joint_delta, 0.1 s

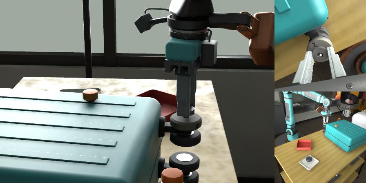R joints -15 -3 107 0 77 -143, 600 141 168, 0 0 -100, -38 -92 0, 27. Camera 717 856 463, -4 -94 -35, -100 5 0

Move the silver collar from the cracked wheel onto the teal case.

R504507462500532496474
